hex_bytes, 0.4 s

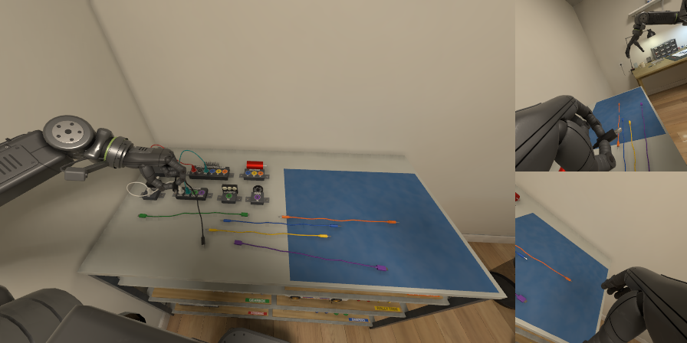R 476 311 106, 0 100 1, 23 -1 97, 81, tips 13 -10 103, 18 89 104, 3 90 105, -11 90 102, -24 88 86. L -179 334 280, 42 88 -20, -88 35 -31, 1, tips 16 -29 91, 16 -46 92, 6 -38 52, -9 -36 47, -18 -35 43. Base. Head 13 46. Camera 621, 0 72 70, 100 0 0

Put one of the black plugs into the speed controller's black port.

8028068018008008000008008008008008008008008008008008008008008008003667D186D78C6E65FBFFF800800800800800800800800800800800800800800800800800800800800
